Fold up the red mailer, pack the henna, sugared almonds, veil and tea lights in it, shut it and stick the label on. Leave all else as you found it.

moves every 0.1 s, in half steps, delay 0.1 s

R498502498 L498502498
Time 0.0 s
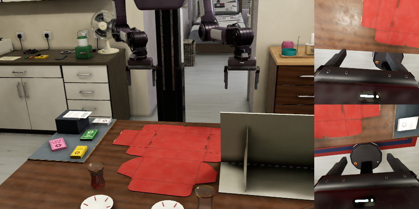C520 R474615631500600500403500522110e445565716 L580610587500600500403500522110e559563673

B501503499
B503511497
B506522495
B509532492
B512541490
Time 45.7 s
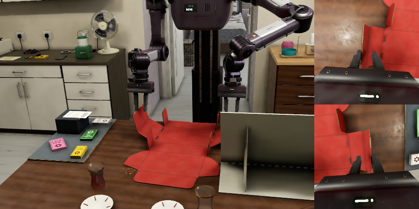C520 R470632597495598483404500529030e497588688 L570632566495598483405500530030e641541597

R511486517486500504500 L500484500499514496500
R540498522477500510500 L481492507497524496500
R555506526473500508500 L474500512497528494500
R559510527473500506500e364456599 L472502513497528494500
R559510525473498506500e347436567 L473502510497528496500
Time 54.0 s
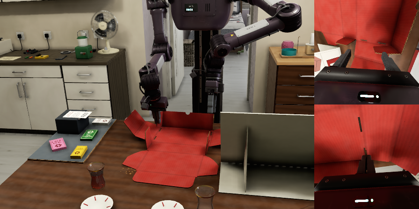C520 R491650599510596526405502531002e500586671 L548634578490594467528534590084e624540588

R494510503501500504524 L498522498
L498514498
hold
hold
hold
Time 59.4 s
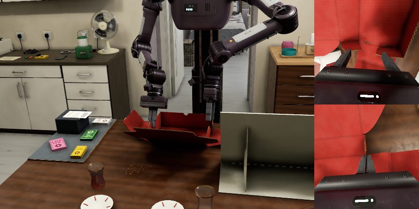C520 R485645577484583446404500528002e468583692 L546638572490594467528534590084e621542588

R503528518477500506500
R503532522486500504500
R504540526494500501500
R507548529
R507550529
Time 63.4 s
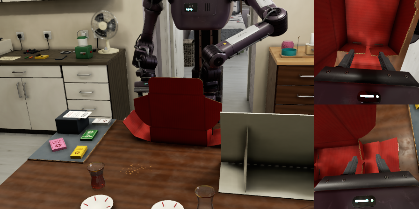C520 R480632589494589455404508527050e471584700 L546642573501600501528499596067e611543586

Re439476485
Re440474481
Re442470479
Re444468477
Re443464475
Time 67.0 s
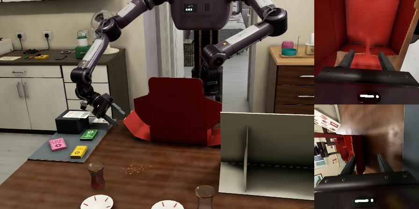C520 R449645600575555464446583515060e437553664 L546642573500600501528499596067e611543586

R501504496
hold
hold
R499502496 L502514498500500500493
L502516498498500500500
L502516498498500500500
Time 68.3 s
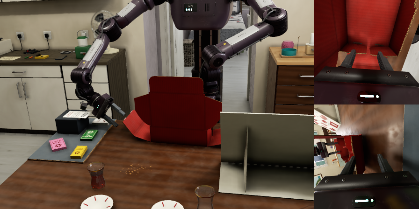C520 R449646599575555464446583515060e438553664 L546643573500600499528501596059e611544586

R523522490499500496500
R544526485499500494500
R560524480499500494500
R572520479497500494500
R574514478499500496500
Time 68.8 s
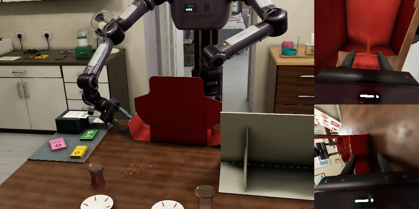C520 R462650596578550463452586513060e442559663 L546643573500600499528501596060e611544586

R568514481
R559504478
R540484486501500508500
R529464489503500516500
R529460489504504526500
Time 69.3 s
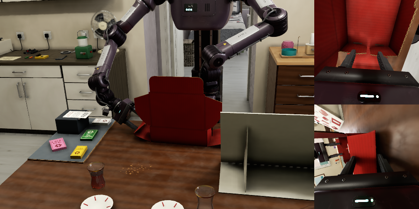C520 R476646592574557464445582516060e440561673 L546643573500600499528501596059e611544586

R536466486501508532500
R538474484497512533500e482488551
R538484482495514533500
R533492481493514533500
R529496481493512533500
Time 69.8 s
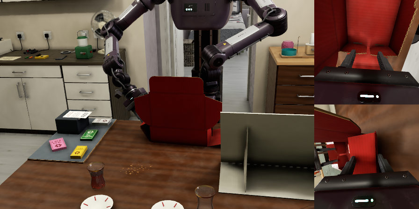C520 R485640588547575454424561522060e437559686 L546643573500600499528501596059e611543587

R528500483491510534500
R526504486491510534500
R522506488493510533500
R520508489493508532500
R515508492496504523500
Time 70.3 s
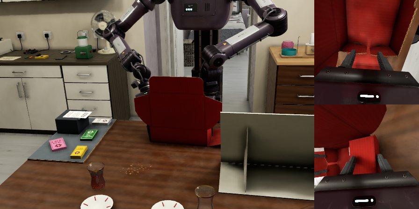C520 R491640585520581445411538525060e440563687 L546643573500600499528501596059e611543587

R507506495498502514500
R503504495
hold
hold
hold
R501506496501500504500
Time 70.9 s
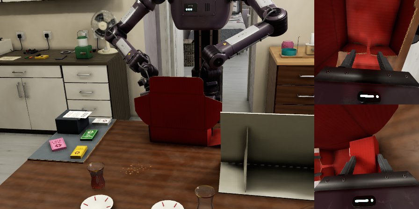C520 R492640585514582444409533526060e441565686 L546643573500600499528501596059e611543587

R501508496500500510500
R501510496501500520500
R501514494502500528492
R501524496505500532500
R499530496507500529482
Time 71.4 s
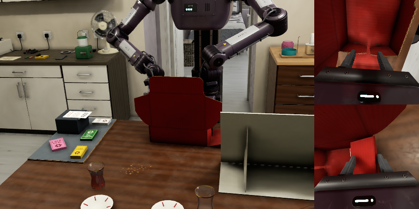C520 R492643584497584446404514526060e444567682 L546643573500600499528501596059e611543587

R496534499508500523500e513508470
R490536502506500515460
R490538504503500506500
R490538504500500502479
R490534504
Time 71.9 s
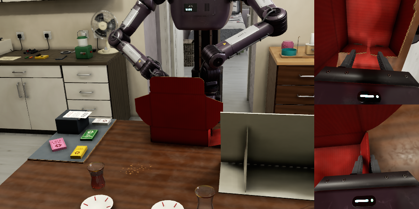C520 R489650585485584448404500527014e446568678 L546643573500600498528502596059e611543586

R490534504
R492530503504500499500
R494524503 L502514500502500500500
R496526501
R496530501502500500496
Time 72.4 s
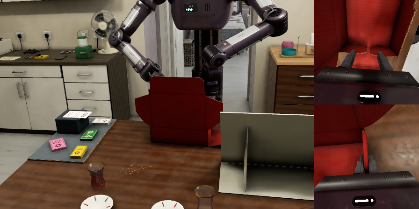C520 R488654585486584448404500527010e446569678 L546643573500600498528502596059e611544587

R496532501
R496532501
R496530503
R496536503502500500504
R496538503
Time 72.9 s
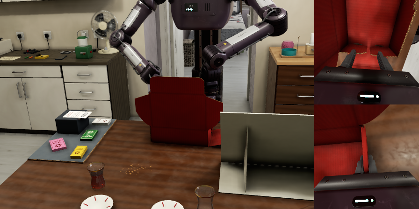C520 R488655585485584448404500527009e447569677 L546643573500600498528502596059e611544586

R497504496 L497504494500500500500
R497502496500500500500
R499502492496500501497
R498502498498500500500
L502506502502500500500
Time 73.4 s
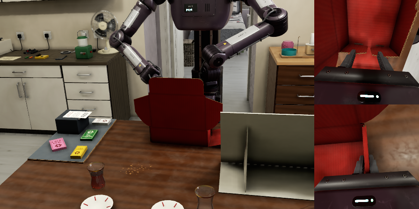C520 R488655585486585449404500527013e447570677 L546642572499600498528502596060e611543586

R500500498498500500519
R502494500
R504486501
R506482501500500498500
R506486499
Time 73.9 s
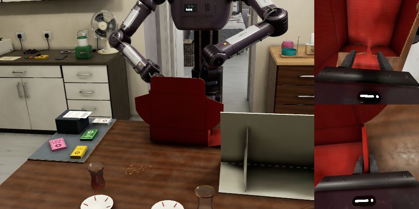C520 R489652586486584448404500527019e446569678 L546642572500600498528502596060e611543586

R502494498
R498502498500502500504
R498514498
R500522498500500500486
R500524498
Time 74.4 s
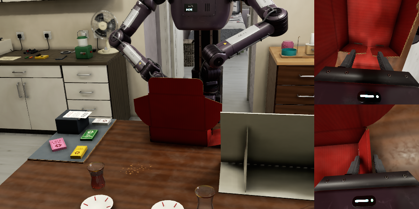C520 R489653586486584448404501527036e447569678 L546642572500600498528502596060e611543586

R496522499500500500473
R490514502
R486510502
R494510499500498500500 L500508498
R496510499500498500497
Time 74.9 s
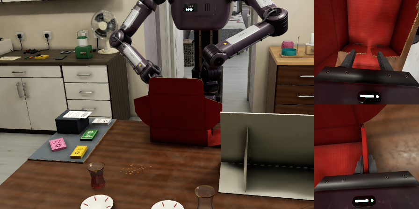C520 R488655586486584448404501527010e447569678 L546642573499600498528502596060e611543586

R496510499500500500500
hold
hold
hold
R496516499500498500504
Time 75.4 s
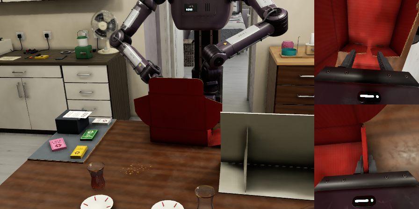C520 R488655586485584448404500528009e447570678 L546642573499600498528502596060e611543586

R496522499
R496530499
R496536499
R494536499
R494536499498500500497e503500493
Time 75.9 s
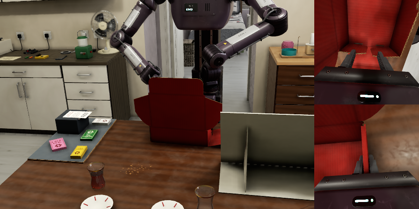C520 R488657586486585449404501527013e448570678 L546642573499600498528502596060e611543586

hold
hold
R491528497
R493522497
R493518497
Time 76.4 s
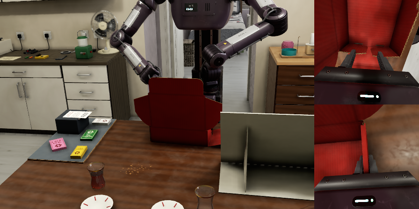C520 R488657586487586450404501527011e448570678 L546642573499600498528502596059e611543586

R493514497496500503494
R493512497496500503494
L500506498
L500494498
L500480498502498500521
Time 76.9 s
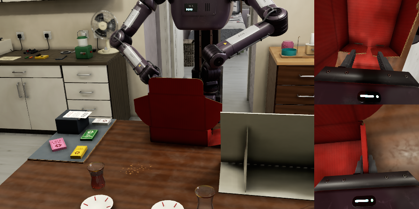C520 R488657586486586450404501528009e448570678 L546642573500600498528502596060e612543586

L500468498500494502500
L504466499498490502500
L510476498494480503500
L512488496493472505500
L514496496493468507500
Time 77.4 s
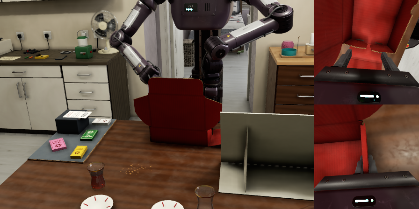C520 R488657586486586451404500528009e448570678 L548634573497600494513506599080e618541587

L514496496493466507500
L514494498493466507500
L514494498491466507500
L516494497491466507500
L515494496493466507500
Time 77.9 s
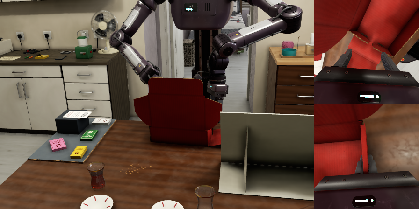C520 R488657586486586451404500528009e448570678 L552632572493599485479514597080e627542590

L515494496493466507500
L514496498493466507480
L515496496496466511500e530494511
L521500493500468514500
L523504490507472517500
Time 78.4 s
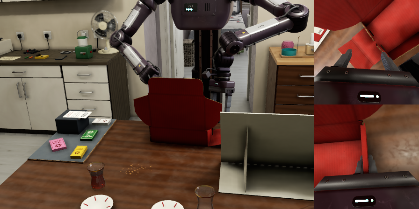C520 R488657586486586451404500528009e448570678 L557630571490597477447514584078e635541593

L523506490511474519500
L522506488513474520500
L523508490514474522500
L524508488514474522500
L524508488514476522500
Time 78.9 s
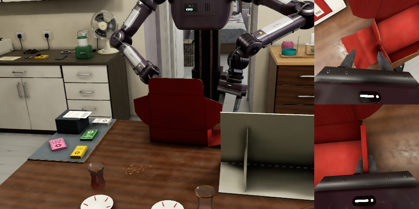C520 R488657586486586451404500528009e448570678 L565631569474595485426490566060e648539601

L522506488514476522500
L522506488514474522500
L522506486513474520500
L524506488513474520500
L522506488512474522500
